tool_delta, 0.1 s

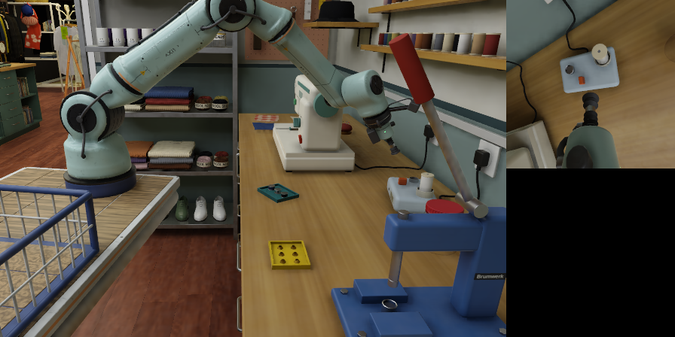R 381 297 996, 53 84 5, -14 15 -98, 40. Camera 451, 0 33 94, 100 -1 0

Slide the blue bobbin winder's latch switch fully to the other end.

done
